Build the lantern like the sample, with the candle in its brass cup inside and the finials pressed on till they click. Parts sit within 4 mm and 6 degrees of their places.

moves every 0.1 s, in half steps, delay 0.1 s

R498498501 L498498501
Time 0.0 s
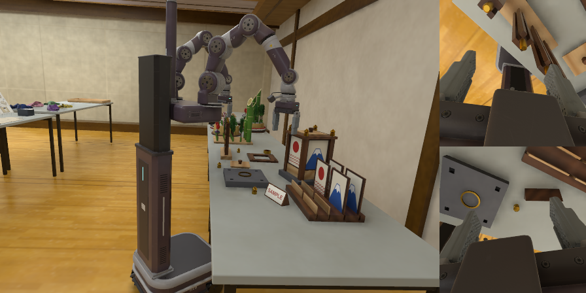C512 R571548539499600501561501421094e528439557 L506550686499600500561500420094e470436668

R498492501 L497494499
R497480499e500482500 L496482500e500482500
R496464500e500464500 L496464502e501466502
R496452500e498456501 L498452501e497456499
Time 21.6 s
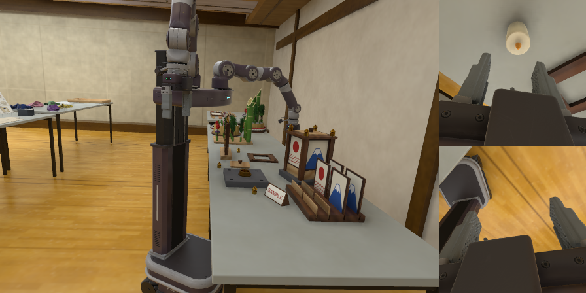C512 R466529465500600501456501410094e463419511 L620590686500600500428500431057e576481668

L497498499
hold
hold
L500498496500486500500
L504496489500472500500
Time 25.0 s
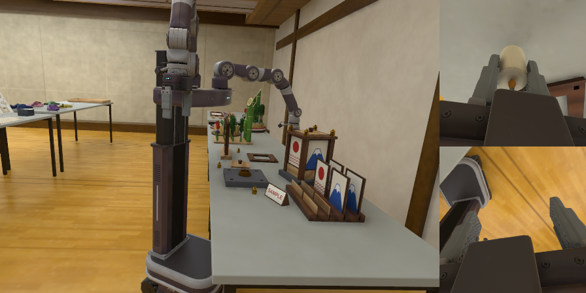C512 R466529465500600501456501410094e462419511 L618594677501600500456500410036e578481663

L424492399499498503500
L425496396499496503500
L425496398
L423494397498498501500
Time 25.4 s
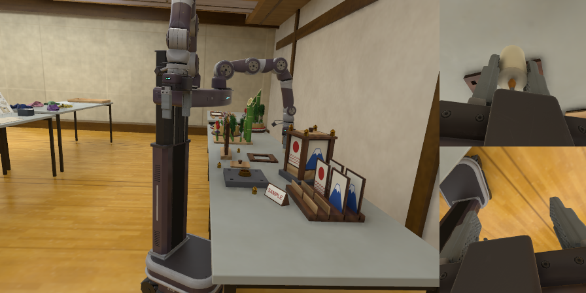C512 R466529465500600501456501410094e463419511 L603591656500600501458501409036e580468651

L424494399498496501500
L424496399
L425496398500498500500
L425496398498498501500
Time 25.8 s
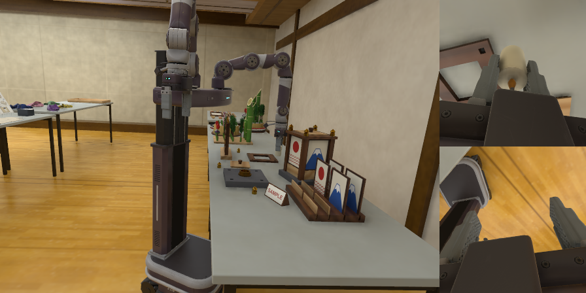C512 R465529465500600501456501410094e463419511 L587590633500600500460500408036e580463634

L425496398498498501500
L425496396498498501500
L423496397496496502500
L424496399
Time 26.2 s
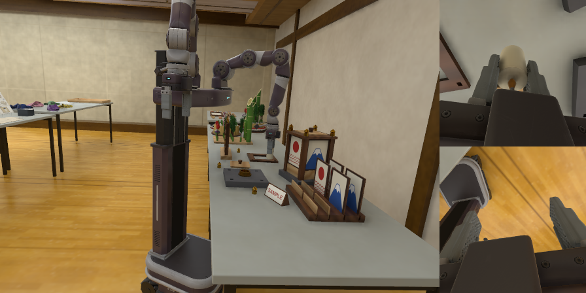C512 R465529465500600501456501410094e463419511 L571589611500600501462501408036e573462609

L424496399498498501500
L426496400498498501500
L426496400496498502500
L426496400496496502500
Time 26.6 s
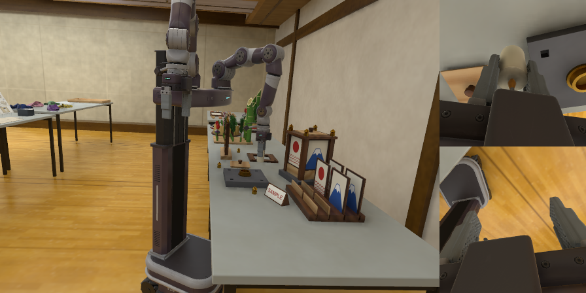C512 R465529465500600501456501410094e463419511 L554589589501600501464501407036e557462585

L425496401
L429498405498498501500
L444500423
L459500446499498503500
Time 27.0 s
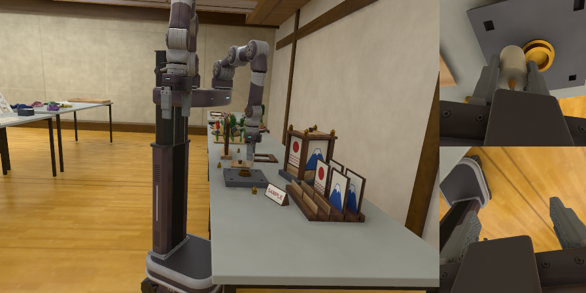C512 R465529465500600501456501410094e463419511 L540588570501600501466501406036e537461570

L479500470
L494498487498500501500
hold
hold
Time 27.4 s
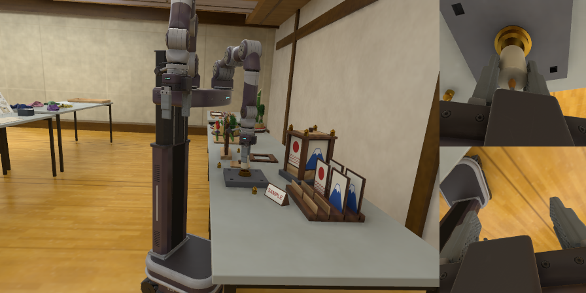C512 R465529465500600501456501410094e463419511 L533588559500600501467500406036e530462567

hold
hold
L498500505
hold
L500498504
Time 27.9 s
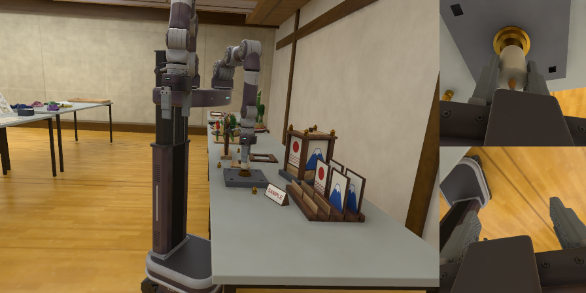C512 R465529465500600501456501410094e463419511 L533588559500600500467500406036e530462567

Le504498494
Le503500492
Le503500492
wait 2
L504512503
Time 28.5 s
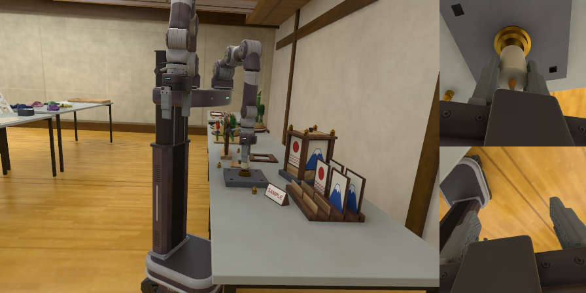C512 R465529465500600501456501410094e463419511 L533588560500600500467500406036e530462567

L506522504
L505516502
hold
hold
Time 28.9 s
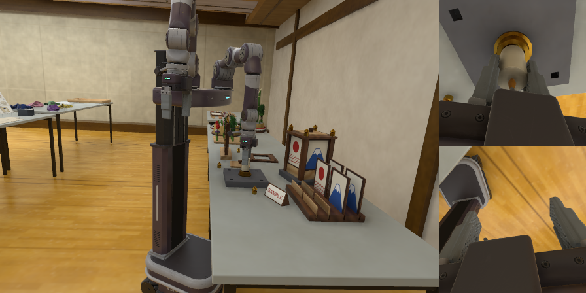C512 R465529465500600501456501410094e463419511 L534592560500600500467500406036e531465567

hold
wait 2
L499502503
L498506501
L498508501
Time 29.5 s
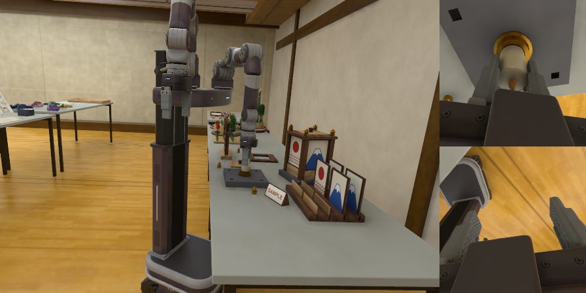C512 R465529465500600501456501410094e463419511 L534592560500600500467500406036e531465567

L499508503
L499508503
L499508503
L499508503
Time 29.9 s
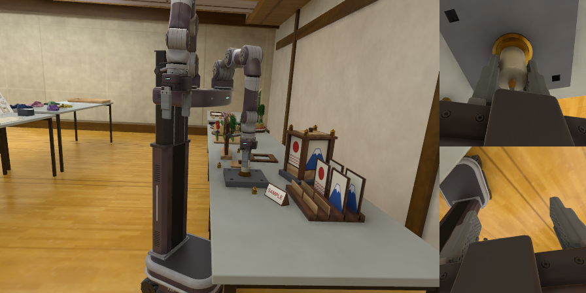C512 R465529465500600501456501410094e463419511 L534595559500600500467500406036e532467566

L499508503
L499508503
L499508503
hold
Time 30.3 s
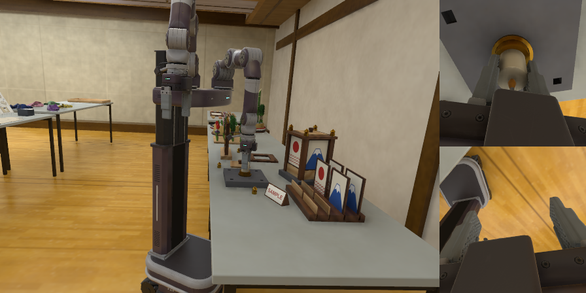C512 R465529465500600501456501410094e463419511 L534597559500600500467500406036e532470566

L499498503
hold
hold
hold
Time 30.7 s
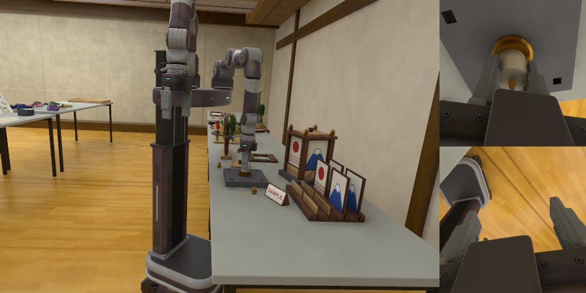C512 R465529465500600501456501410094e463419511 L534597559500600500467500406036e532470566

hold
hold
L499498503500500500516
hold
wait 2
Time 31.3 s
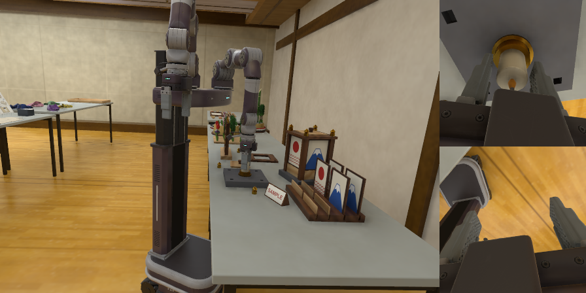C512 R465529465500600501456501410094e463419511 L534596559500600500467500406052e532469566

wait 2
L499478503
L499454503
L499432503
L499422503
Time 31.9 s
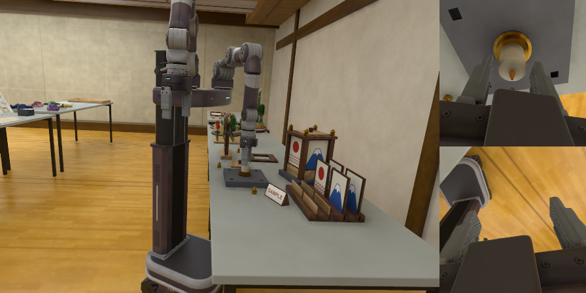C512 R465529465500600501456501410094e463419511 L534590560500600500467500406052e531465567

L499430503
L499448503
L501472502
L501490502
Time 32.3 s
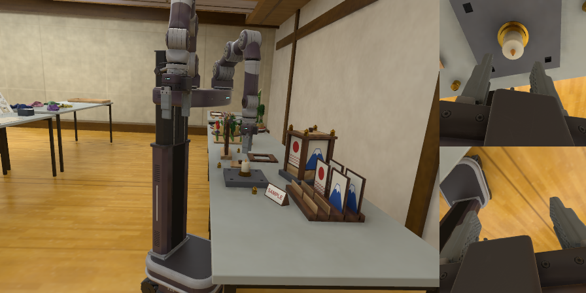C512 R465529465500600501456501410094e463419511 L534576560500600500467500406052e530451571

hold
hold
B499499500
B494494500
B485484500
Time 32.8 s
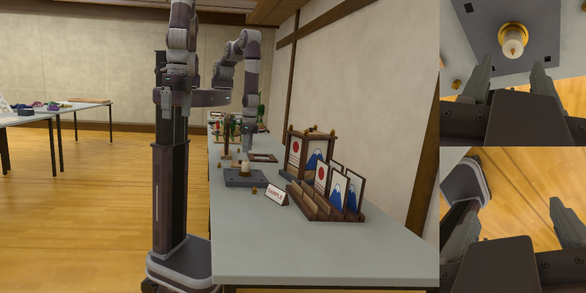C512 R465529465500600501456501410094e462419511 L534576560500600500467500406052e529450571

B475473500
B467464500
B463460499
B464461499
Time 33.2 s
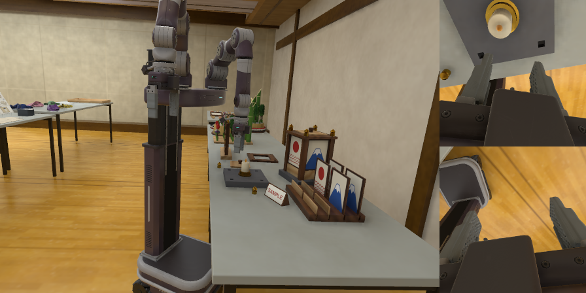C512 R452529460500600501456501410094e448419506 L521576555499600500467500406052e515450566

B468465500
B476473500
B486485500
B495495500
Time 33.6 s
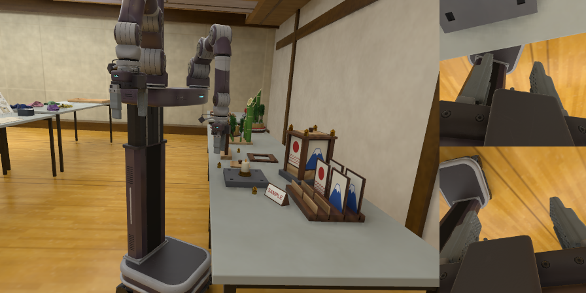C512 R432529452501600501455502410094e429419498 L501576547501600500466501406052e497450558

hold
hold
hold
hold
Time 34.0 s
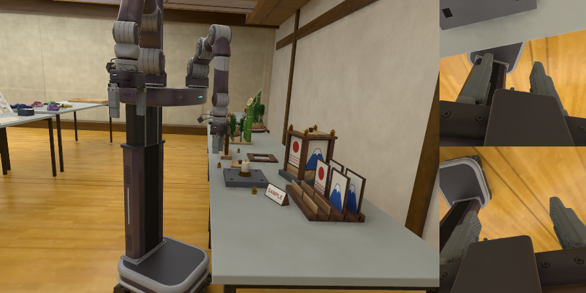C512 R431529452500600501456501410094e428419498 L500576547500600500467500406052e495450558

hold
hold
hold
hold
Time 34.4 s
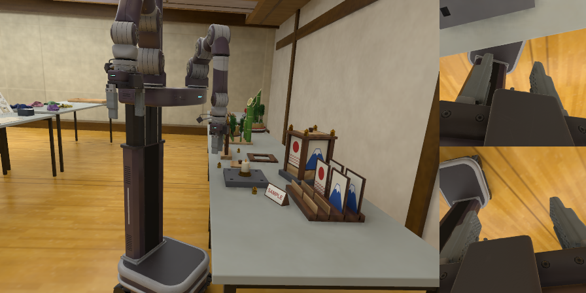C512 R430529451500600501455501411094e428419497 L499576546500600500466500406052e495450558

hold
L511492524500508500500
L526484550500516500497
L539478572500524500500
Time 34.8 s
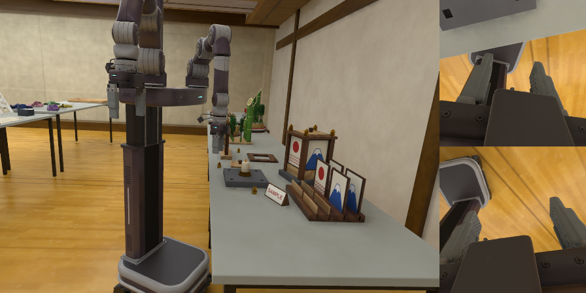C512 R431529452500600501455501410094e428419497 L500576547500600500466500406052e496449558

L544476590500530500500
L543474597500530500500
L540472598502530499500
L536472600502532499500
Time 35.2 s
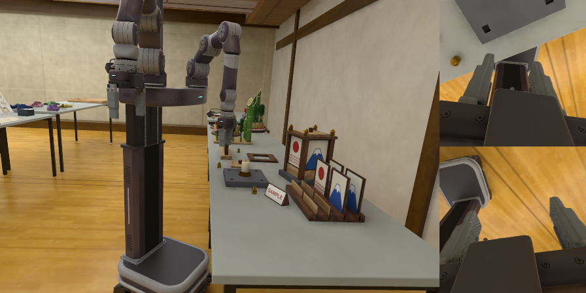C512 R431529452500600501455501410094e428419497 L509571566499600499446499416049e508443570

L532472600502532499496
L527474604502532499500
L523474606501532497500
L517474607503530496500
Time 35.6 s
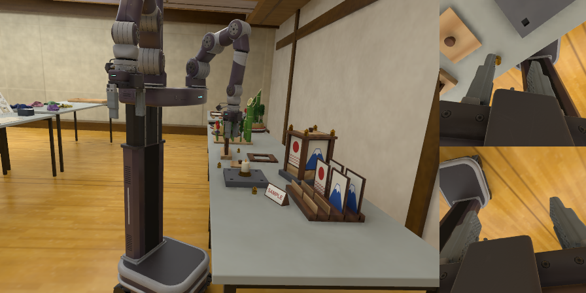C512 R430529452500600501455501410094e428419497 L516565588499600499427499432045e519437587

L513474607504530498500
L508472607504532498500
L504472607502532499497
L500474608503532501500
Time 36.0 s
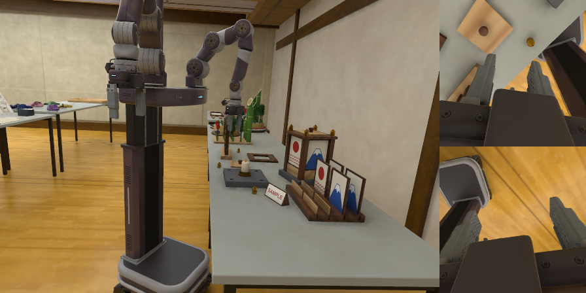C512 R430529452500600501455501410094e428419497 L520559610500600499413499451045e524432610

L496474608504532500500
L489474607504530498500
L486474606502530499500
L481474604503532501500
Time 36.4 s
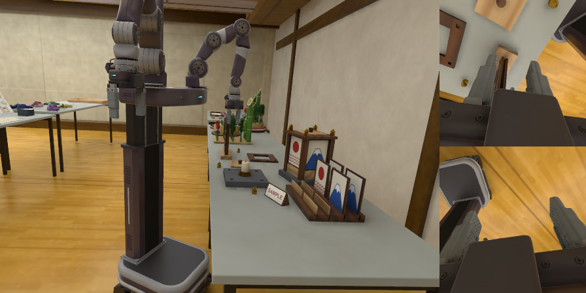C512 R430529452500600501455501410094e428419497 L519553633500600499404500473042e520426634

L479474601503530501500
L482478584503524501500
L484484560503518501500
L494488534502510499500
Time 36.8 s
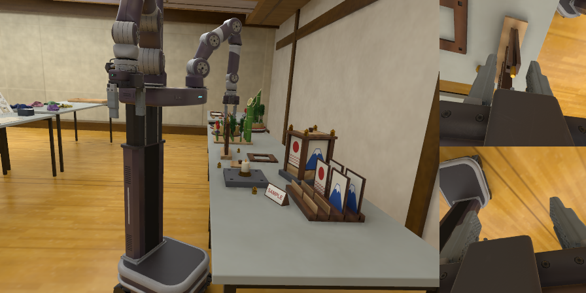C512 R430529452500600501455501410094e428419497 L514548654500600499400500494042e510421651

hold
hold
hold
hold
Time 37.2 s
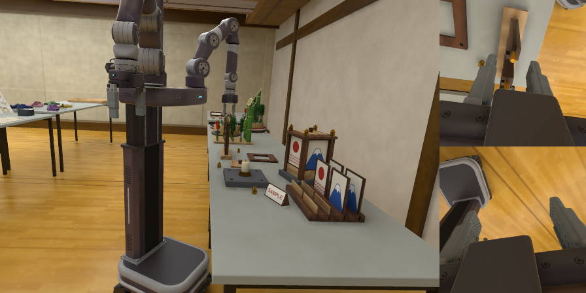C512 R430529452500600501455501410094e428419497 L513547658500600500400500498042e507420653

hold
hold
hold
L500498500
hold
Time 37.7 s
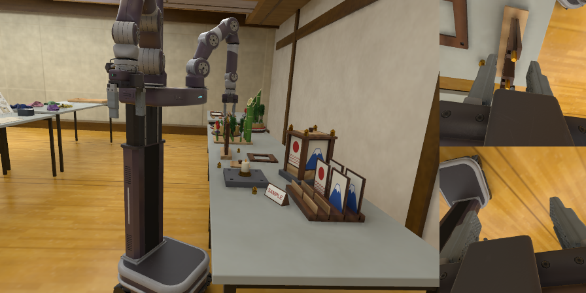C512 R430529452500600501455501410094e428419497 L514547658500600500400500498042e507420653

L500500500500502500500
hold
L498510501
L496530497
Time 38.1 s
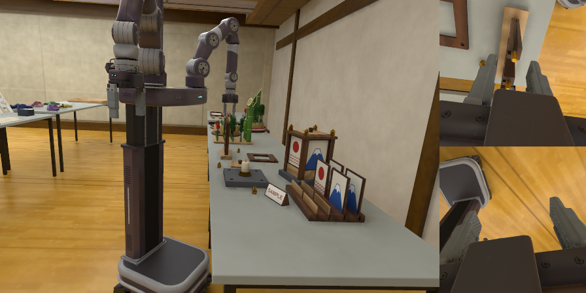C512 R430529452500600501455501410094e428419497 L514547658500600500400500499042e507420653

L496546497
L497552499
L498550501
L501542502
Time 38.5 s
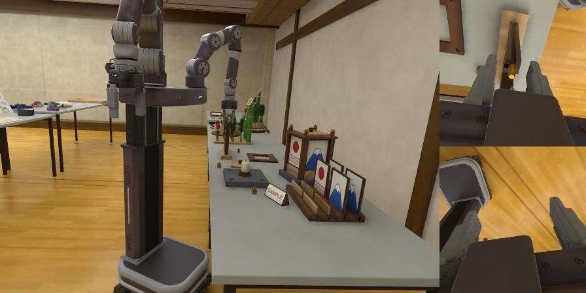C512 R430529452500600501455501410094e428419497 L513558657500600500400500499042e513429657

L500528500
L497512499
hold
hold
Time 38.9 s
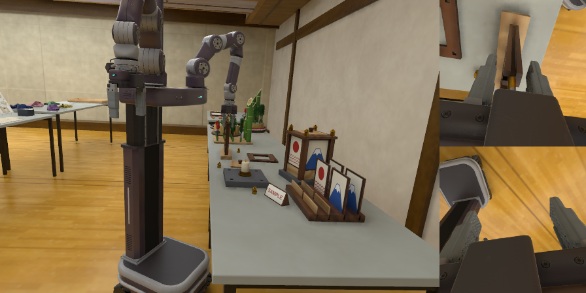C512 R430529452500600501455501410094e428419497 L513563657500600500400500499042e517436660

L500498500500500500460
L501500502500500500460
L501500502500500500466
hold
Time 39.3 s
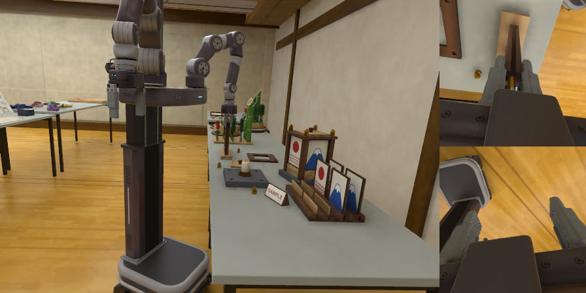C512 R430529452500600501455501410094e428419497 L513563657500600500400500499021e517436660

hold
hold
L498476501
L501452497500498500500
L506430484500492500500
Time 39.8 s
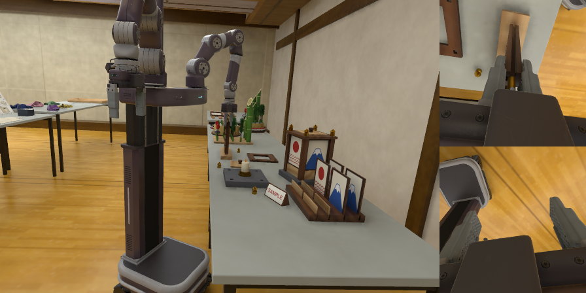C512 R431529452500600501455501410094e428419497 L513559657500600500400500499021e515434659

L514420465500486500500
Re500498500 L521444428498472501500e475452414
L528476394498460501500
L527492379498454501500
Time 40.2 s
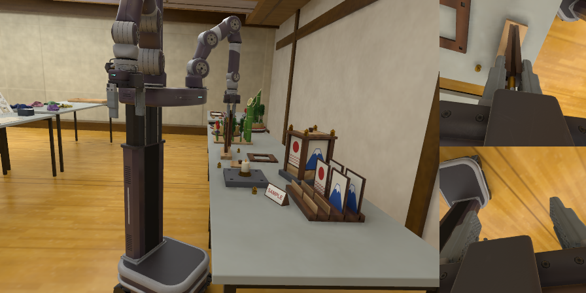C512 R430529452500600501455501410094e428419497 L516547646500600500402500483021e509420645

L524494376497452499500
L516494375496452500500e487498398
L508494372496452500500
L505494374496452500500e489500401
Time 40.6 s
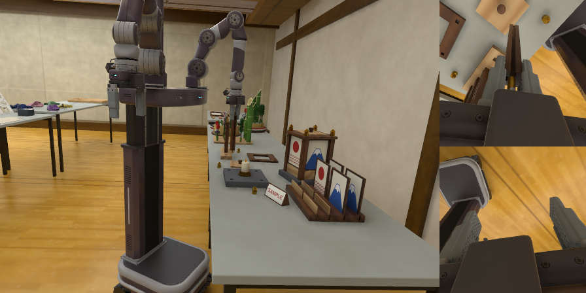C512 R431529452500600501455501410094e428419497 L520547619500600501414500449021e513420622

L502496373496454500500
L500496374496454502500
L500494374496452502500e472502416
L499494372498452501500
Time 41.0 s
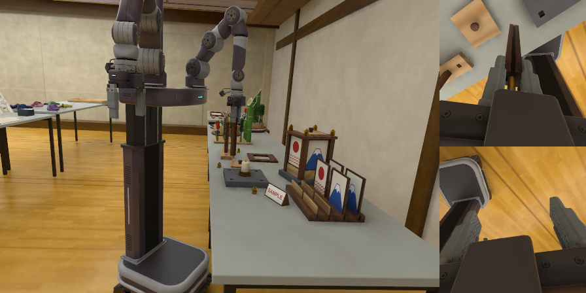C512 R430529452500600501455501410094e428419497 L520547592500600500437500423021e513420599

L497492362500446500500
L491494363499448498500
L488502371496452500500
L489514379496454502500
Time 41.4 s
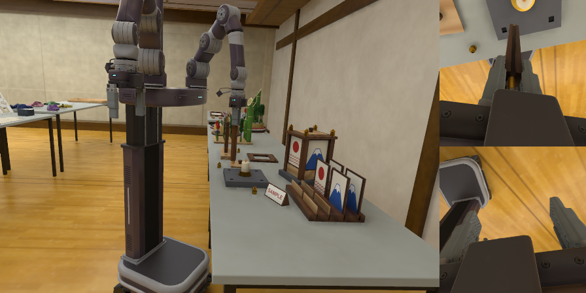C512 R430529452500600501455501410094e428419497 L519547564501600501469501405021e504423584

L488524386496456502500
L491528411496466500500
L493524439497476499500
L494512469498486501500
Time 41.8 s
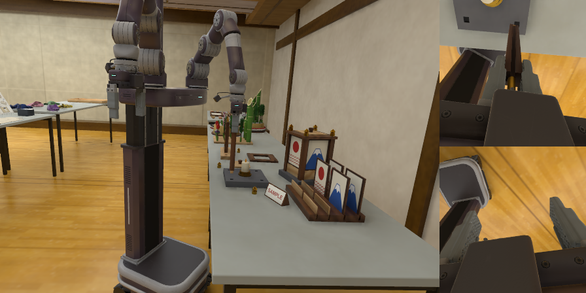C512 R431529452500600501455501410094e428419497 L517552542500600501498501400021e500432571

L497504493
hold
hold
L504502509
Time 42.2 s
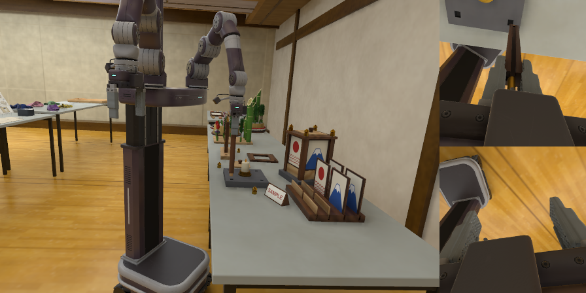C512 R430529452500600501455501410094e428419497 L517553539499600500502500400021e500434569

L507508514499502498500
L505512515
L502512510500500500500
L500508504
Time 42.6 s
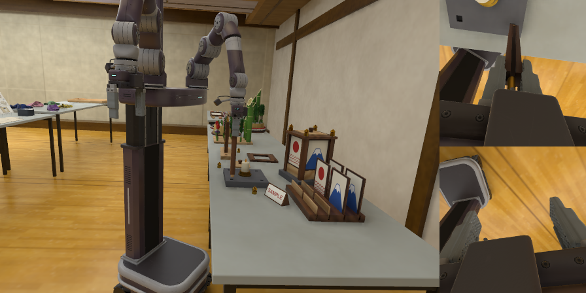C512 R430529452500600501455501410094e428419497 L518555541500600500501500400021e501435569

hold
hold
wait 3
L497502504
L497506504
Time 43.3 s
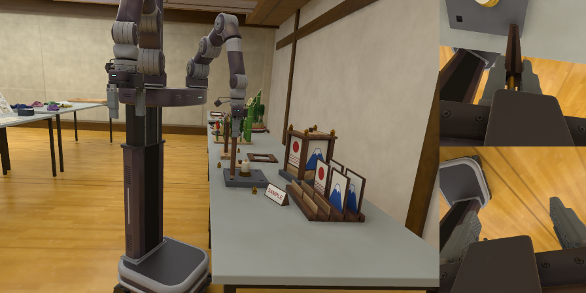C512 R430529452500600501455501410094e428419497 L518556541500600500501500400021e502436568

L498506505
L499506503
L499506503
L499508503
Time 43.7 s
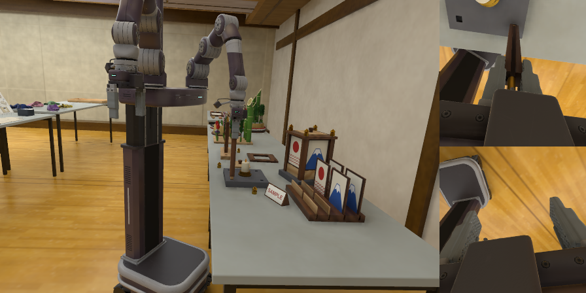C512 R430529452500600501455501410094e428419497 L518558542500600500501500400021e502437568

L499508503
L499508503
L499508503
L499508503
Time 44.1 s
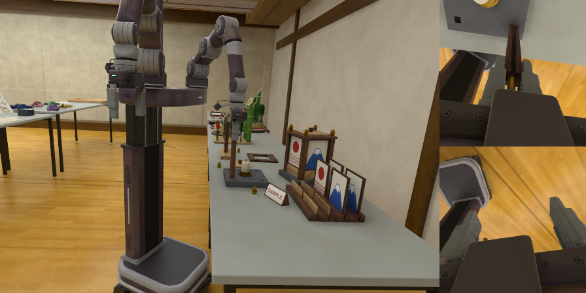C512 R430529452500600501455501410094e428419497 L518560542500600500501500400021e503439567

hold
hold
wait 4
L497498504
hold
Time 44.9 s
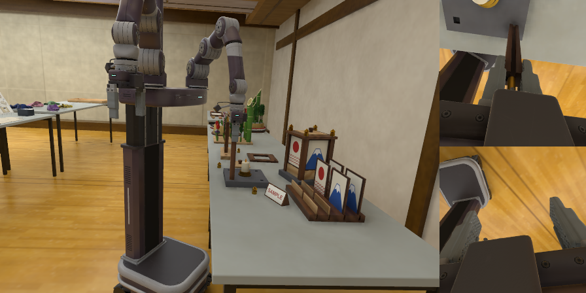C512 R430529452500600501455501410094e428419497 L518561542500600500501500400021e503440566

hold
L499498503
L499498503500500500519
hold
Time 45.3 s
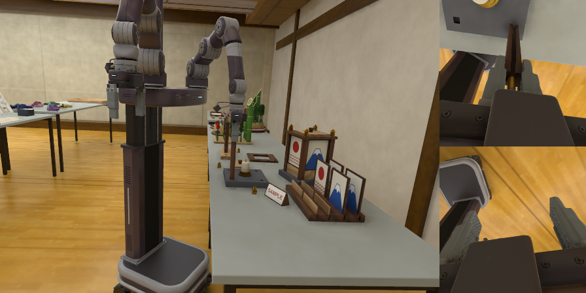C512 R430529452500600501455501410094e428419497 L518561542500600500501500400026e503440566

hold
hold
hold
hold
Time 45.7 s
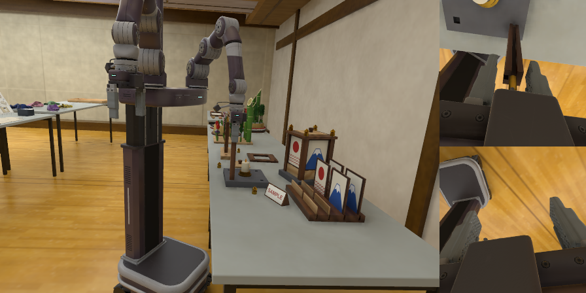C512 R430529452500600501455501410094e428419497 L518561542500600500501500400040e503440566

hold
hold
L499470503
L500438504
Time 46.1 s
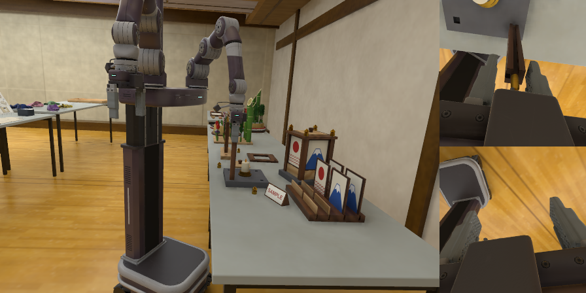C512 R430529452500600501455501410094e428419497 L518561542500600500501500400040e503440566

L501412517
L504404536
L506434574
L512476609
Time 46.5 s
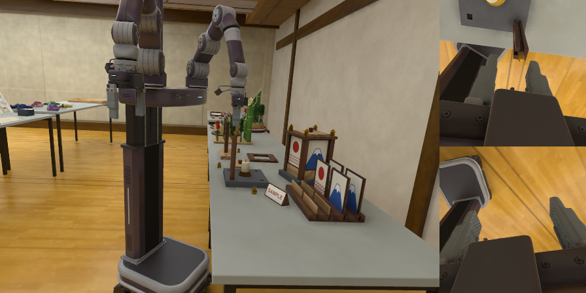C512 R430529452500600501455501410094e428419497 L518542547500600499501499400040e499426575

L514498624
L512504629
L509506631
L506506630
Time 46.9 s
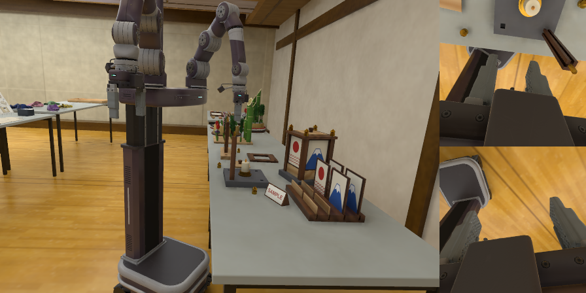C512 R431529452500600501455501410094e428419497 L521542573500600499501499400040e503419589

L503506629
L500506631
L500508631
L498508631504500498500
